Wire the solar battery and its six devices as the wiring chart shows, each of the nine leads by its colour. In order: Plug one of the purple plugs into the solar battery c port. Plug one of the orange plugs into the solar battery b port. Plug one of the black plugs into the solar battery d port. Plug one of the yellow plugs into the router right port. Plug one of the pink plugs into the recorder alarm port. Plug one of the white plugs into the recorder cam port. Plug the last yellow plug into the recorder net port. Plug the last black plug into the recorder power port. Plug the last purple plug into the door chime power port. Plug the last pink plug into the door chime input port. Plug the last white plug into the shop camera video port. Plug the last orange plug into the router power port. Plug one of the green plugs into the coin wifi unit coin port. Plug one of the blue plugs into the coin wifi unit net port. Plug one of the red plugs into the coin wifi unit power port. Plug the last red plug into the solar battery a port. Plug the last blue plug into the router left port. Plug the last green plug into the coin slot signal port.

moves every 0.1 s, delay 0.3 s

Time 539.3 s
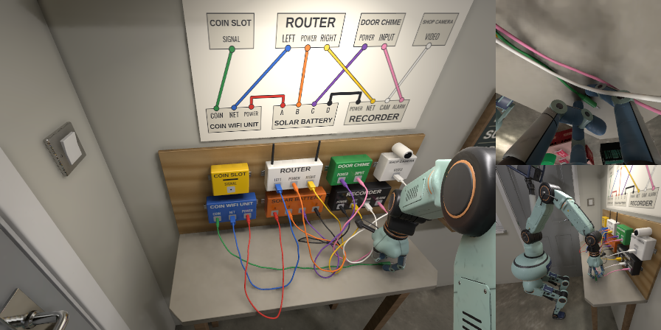C534 R600660350505600501596495528030t500529602i518511646m483509647e570539292 E492534

Rm501499499
R500500500m501499499
R500499500m501499499
hold
Rm499500500
hold
Rm499501501
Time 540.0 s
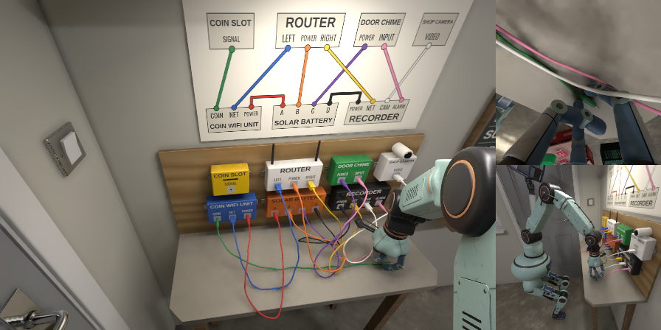C534 R600660350505600501596495528028t500529602i517510647m484509646e570539292 E492534

hold
Ri492495499m508496499
Ri490494497m511494497
Ri489494496m511494496
Ri490494496m510494496
Ri491495496m508495496
Ri489495495m512495494
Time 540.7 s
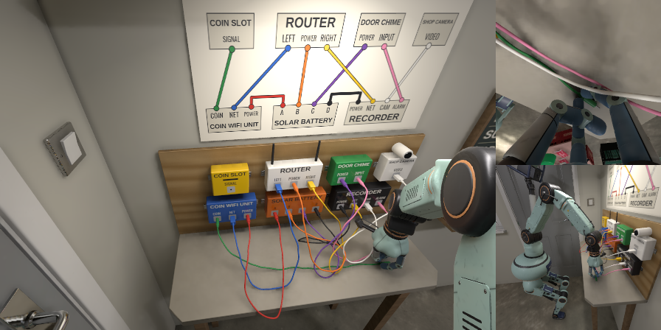C534 R600660350505600501596495528017t500529602i510506645m491505645e570539292 E492534

Ri486496493m514496493
Rt500499498i484498492m516498492
Ri482499490m519500490
Rt500499498i481501489m520502489
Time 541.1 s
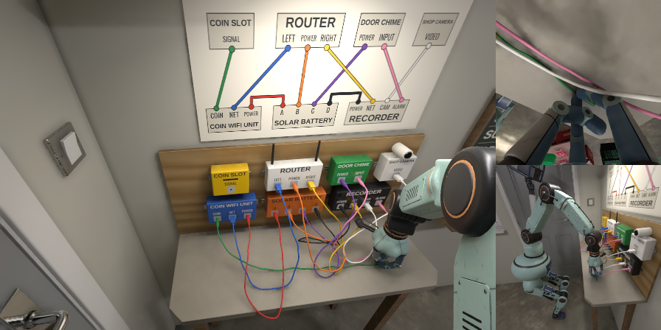C534 R600660350505600501596495528013t500529602i507501644m492501644e570539292 E492534

Ri480502489
hold
Rt500500501i492496495m509496495
R500499500i488492491m514494491
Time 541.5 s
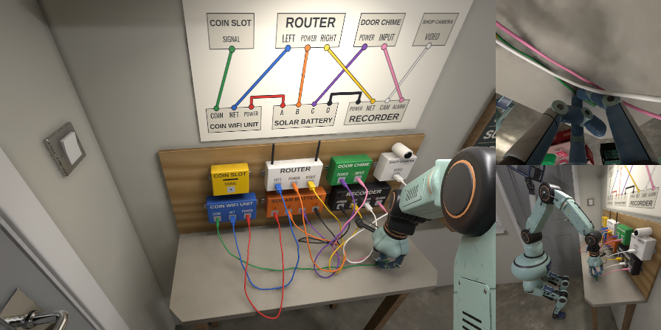C534 R600660350505600501596495528012t500528600i506503645m493502645e570539292 E492534

R500494496t500501502i486491490m515494490
R501487491i485494490m517497490
R501483481i483498490m519500490
R500483471t500499498i481501489m520502489
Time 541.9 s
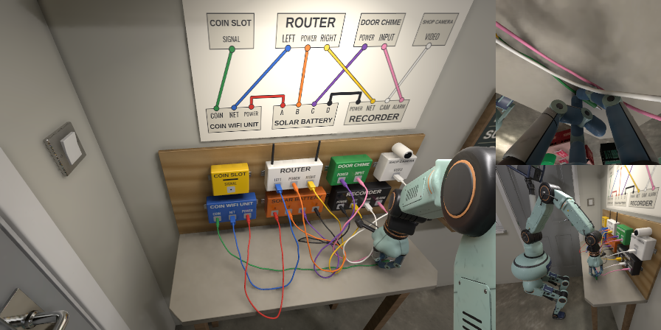C534 R600660350505600501596495528011t500528601i507500644m493500644e570538292 E492534

R495487462500499500500
R489492456500497499500
R481495454499495499500
R475495456499492500500
